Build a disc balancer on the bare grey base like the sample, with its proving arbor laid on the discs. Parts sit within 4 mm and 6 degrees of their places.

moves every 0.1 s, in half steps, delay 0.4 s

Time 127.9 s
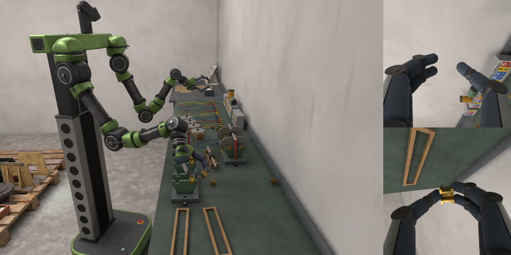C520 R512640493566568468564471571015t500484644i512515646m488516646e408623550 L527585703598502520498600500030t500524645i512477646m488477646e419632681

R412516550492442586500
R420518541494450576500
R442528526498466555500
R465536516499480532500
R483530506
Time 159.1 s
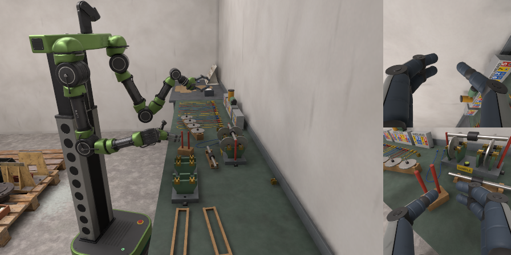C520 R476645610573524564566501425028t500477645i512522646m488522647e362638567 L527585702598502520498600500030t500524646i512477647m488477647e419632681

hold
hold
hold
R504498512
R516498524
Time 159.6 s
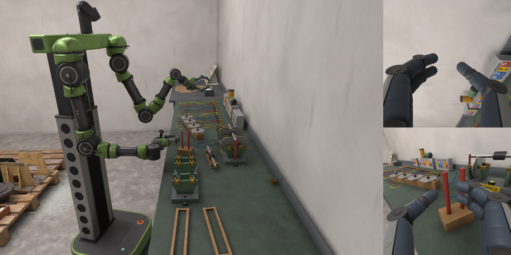C520 R475652623569500572572500431028t500477645i512522646m488522647e363638568 L527585702598502520498600500030t500524646i512477647m488477647e419632681

R527498537
R534498541501500498500
R532500540
R527500533
R515500521
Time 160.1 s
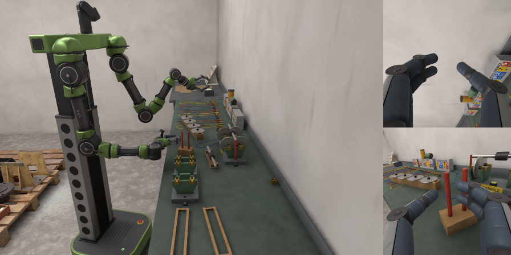C520 R477652627569500572572500431028t500477645i512522646m488522647e366638568 L527585702598502520498600500030t500524646i512477647m488477647e419632681

R507498509
hold
Rt500503500i500497500m500495499
Rt500504500i500496500m500494499
hold
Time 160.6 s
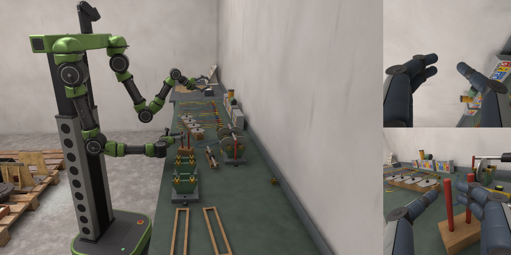C520 R483652633569499572572500431028t500477645i512522646m488522647e372638569 L527585702598502520498600500030t500524646i512477647m488477647e419632681

Rt500504500i500496500m500495500
Rt500504500i500496500m500496500
Rt500504500i500496500m500496500
Rt500504500i500496500m500495500
Rt500504500i500496500
Rt500504500i500496500m500495500
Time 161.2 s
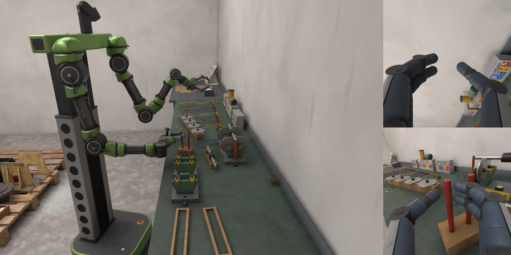C520 R483652633569499572572500431018t500482645i512518646m488516646e372638569 L527585702598502520498600500030t500524646i512477647m488477647e419632681

Rt500499500i500496500m500500499
Ri500496500m500500499
Rt500504498i500499499m500496498
Rt500510496i500496498m500492497
Rt500515495i500494497m500489497
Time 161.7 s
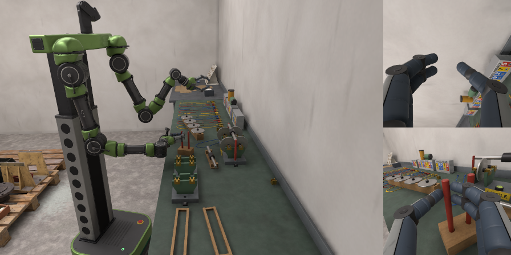C520 R482652633569499572572500431009t500486645i512513646m488512647e372638569 L527585702598502520498600500030t500524646i512477647m488477647e419632681

R498496499t500513495i500492497
R498482499m500489496
R498464499i500491496m500488495
R498444499
R497434498
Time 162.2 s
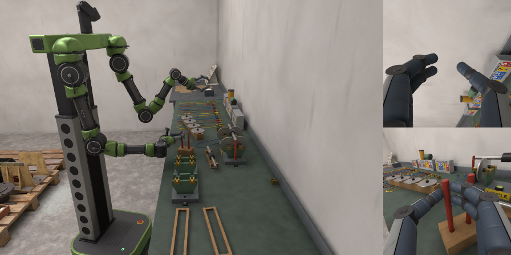C520 R482652633569499572572500431007t500487645i512512646m488512646e372638569 L527585702598502520498600500030t500524646i512477647m488477647e419632681

R497434498
R497444498
R498464499
hold
R498492499
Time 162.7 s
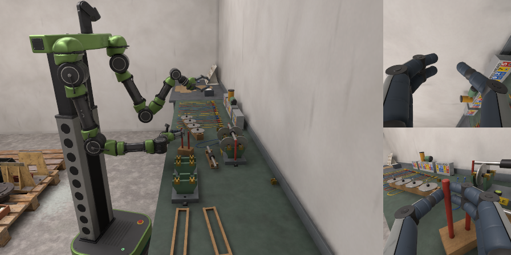C520 R483644633569500572572500431006t500488645i512512646m488511647e371638569 L527585702598502520498600500030t500524646i512477647m488477647e419632681

hold
hold
R500496481500502500500
R502494462500504500500
R506490431500508500500
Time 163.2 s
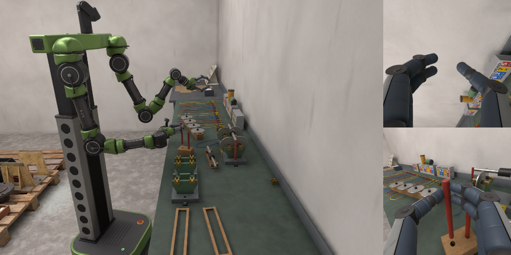C520 R483638633569500572572500431006t500488645i512512646m488511647e371638569 L527585702598502520498600500030t500524646i512477647m488477647e419632681

R511486408500512500500
R514484383499516502500
R516482368499518502500
R515480358497520501500
R516480356500520500500
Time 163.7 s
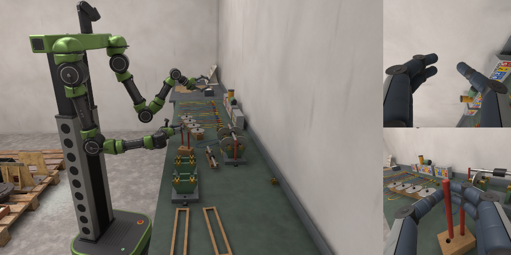C520 R483637628570500571571500430006t500488645i512512646m488511647e370638568 L527585702598502520498600500030t500524646i512477647m488477647e419632681

R516480356500520500500
R518484361500520500500
R513502384499516502500
R510526413499514502500
R505548449
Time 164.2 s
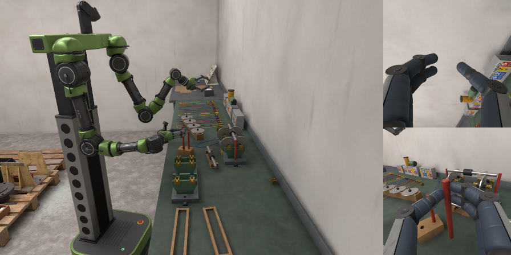C520 R487634600579501562562500421006t500488645i512512646m488511647e368638566 L527585702598502520498600500030t500524646i512477647m488477647e419632681

R502560478
R499560495
R497552501t500510496i500492497m500487495
R497534501
hold
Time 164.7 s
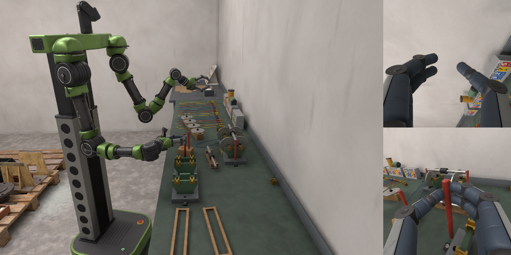C520 R490637577585502553553500415006t500488645i512512646m488511647e371638563 L527585702598502520498600500030t500524646i512477647m488477647e419632681

hold
hold
hold
R497500501497500498500
R497504501
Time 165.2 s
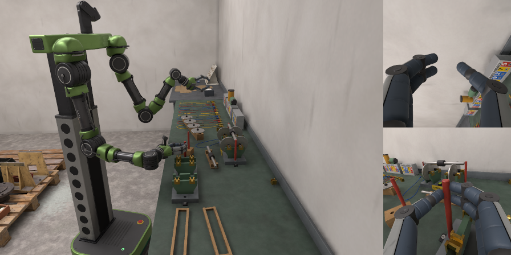C520 R490646577585502552552500415006t500487645i512512646m488511647e371638563 L527585702598502520498600500030t500524646i512477647m488477647e419632681

R496506500497500498500
R496508500
R497510501
R497510501
hold
R498502499
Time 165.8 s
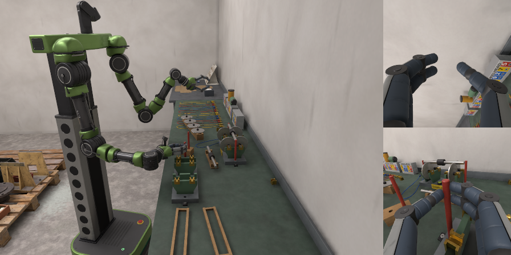C520 R489647577585502552552498415006t500487645i512512646m488511647e371638563 L527585702598502520498600500030t500524646i512477647m488477647e419632681

hold
hold
hold
R498506499
R497512501
R497516501
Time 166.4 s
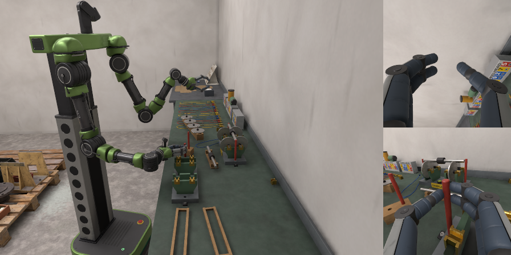C520 R490649577585502552552498415006t500487645i512512646m488511647e371638563 L527585702598502520498600500030t500524646i512477647m488477647e419632681

R497516501t500508497i500494498m500490496
R498512499t500503499i500498499m500497499
Rt500499500i500501500m500501500
Rt500498500i500502500m500502500
Rt500497500i500503500m500503500
Rt500496500i500504500m500504500
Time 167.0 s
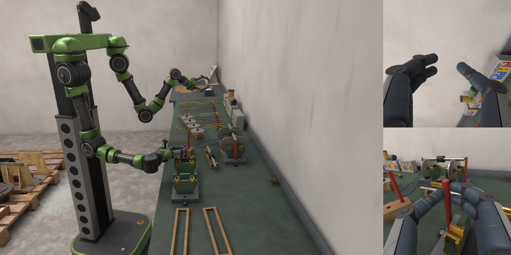C520 R489651577585502552552498415007t500487645i512512646m488511647e371638563 L527585702598502520498600500030t500524646i512477647m488477647e419632681

Rt500493500i500506500m500508500
Rt500495500
Ri500504500
Rm500502500
hold
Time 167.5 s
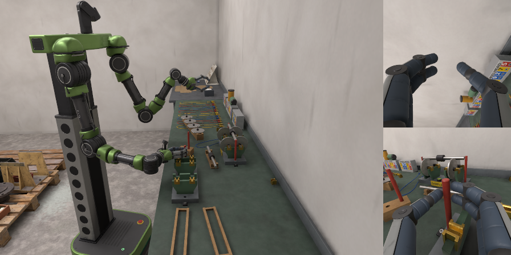C520 R490652577585502552552498415013t500484645i512515646m488514647e371638563 L527585702598502520498600500030t500524646i512477647m488477647e419632681

hold
R478498489
R459494483t500498500i500502500m500501499
R432480497
R417462522501500498500m500501500
R410448565
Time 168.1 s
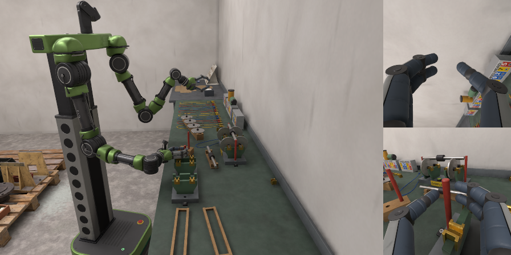C520 R489652576585502552552498415024t500479645i512520646m488521647e371638563 L527585702598502520498600500030t500524646i512477647m488477647e419632681

R417442600
R435448629
R455464641503498499500
R490494645504498498500
R523522640
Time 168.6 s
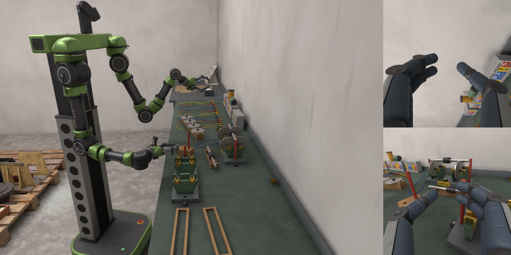C520 R473645584585502552552498415028t500477645i512522646m488522647e354638570 L527585702598502520498600500030t500524646i512477647m488477647e419632681

R552546620504500498500
R565558595503500499500
R560554567
R549544543
R528524524
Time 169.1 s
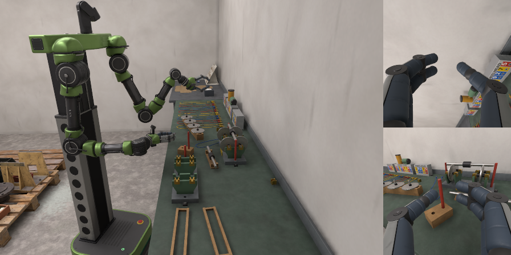C520 R471643610585501552552499415028t500477645i512522646m488522647e346637568 L527585702598502520498600500030t500524646i512477647m488477647e419632681

hold
R502502501
hold
hold
hold
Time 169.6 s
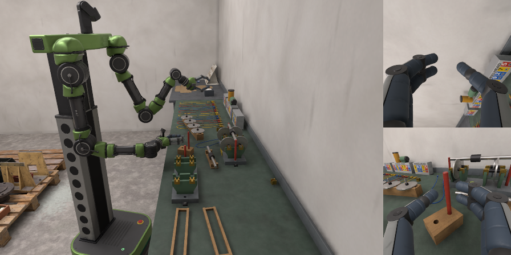C520 R482652622585500552552500415028t500477645i512522646m488522647e359638567 L527585702598502520498600500030t500524646i512477647m488477647e419632681

hold
R509498508
R522498518
R536498529
R543500533501500498500
R544500528
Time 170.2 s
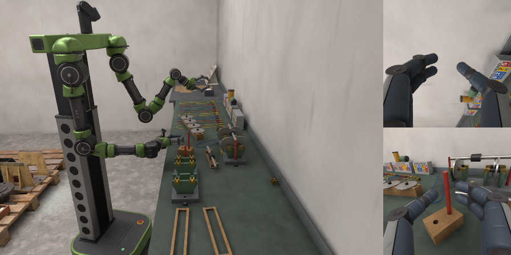C520 R482652622585500552552500415028t500477645i512522646m488522647e359638567 L527585702598502520498600500030t500524646i512477647m488477647e419632681

R535498523
R520498514
hold
R500498500
Rt500504500i500496500m500496500
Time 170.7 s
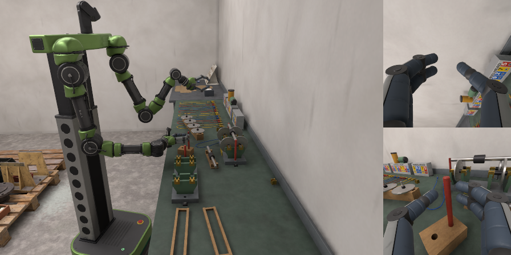C520 R491653628585499552552500415028t500477645i512522646m488522647e367638569 L527585702598502520498600500030t500524646i512477647m488477647e419632681

Rm500495500
Rt500504500i500496500m500495500
Rt500504500i500496500m500495500
Rt500504500i500496500m500495500
Rt500504500i500496500m500495500
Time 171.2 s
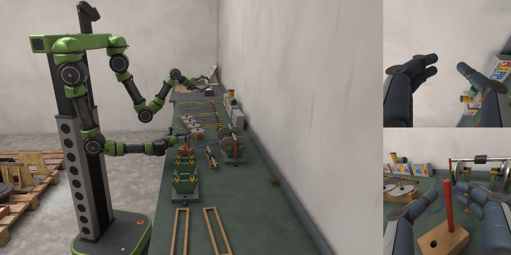C520 R493652629585499552552500415025t500478645i512521646m488520647e370638569 L527585702598502520498600500030t500524646i512477647m488477647e419632681

Rt500504500i500496500m500495500
Rt500504500i500496500m500495500
Rt500505500i500496500m500497500
Rt500499500i500496500m500499499
Rt500501500i500499500m500497499
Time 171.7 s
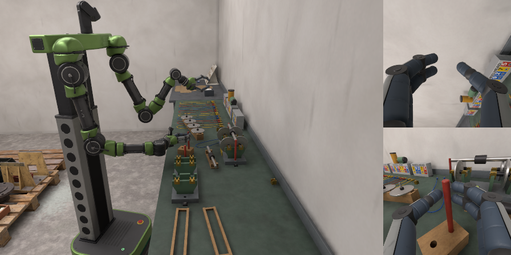C520 R493652629585499552552500415012t500485645i512514646m488513647e371638569 L527585702598502520498600500030t500524646i512477647m488477647e419632681

Rt500506497i500496498m500493497
Rt500512495i500494497m500490497
Rt500515493i500491496m500489495
R498496499t500513495
R498482499m500488495
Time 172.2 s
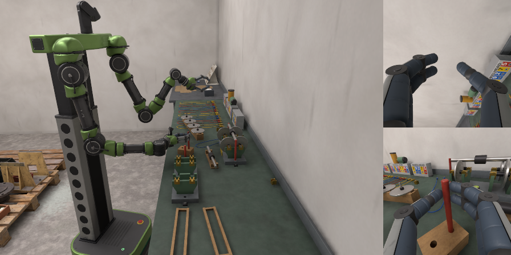C520 R493652629585499552552500415010t500485646i512512647m488512647e370638569 L527585702598502520498600500030t500524646i512477647m488477647e419632681

R498466499
R498446499
R497434498
R496434500
R496442500
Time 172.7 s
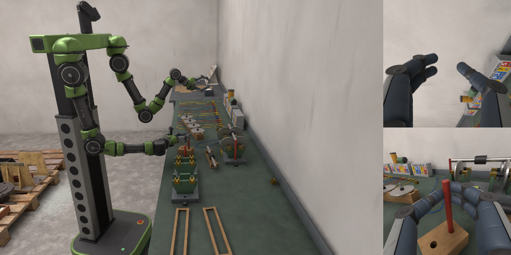C520 R493651629585499552552500415006t500488645i512512646m488511647e370638569 L527585702598502520498600500030t500524646i512477647m488477647e419632681

R498464499
R498482499
hold
hold
hold
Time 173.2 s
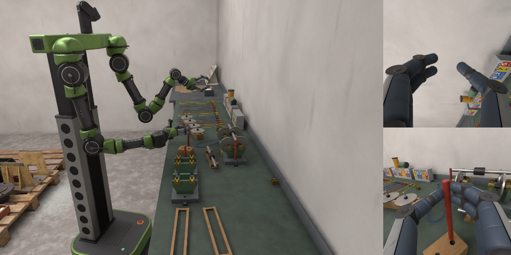C520 R493639629585499552552500415006t500488645i512512646m488511647e369638569 L527585702598502520498600500030t500524646i512477647m488477647e419632681

R497480489 L499510502490490497500t500502500i500498500m500498500
R497458477500502500500 L504526505480480495500
R498428461500504500500 L510548511465464493500
R496410444500506500500 L515562514452452490500
R498406415500510500500 L521578520439438489500
R499416385500514500500 L525590524431430487500
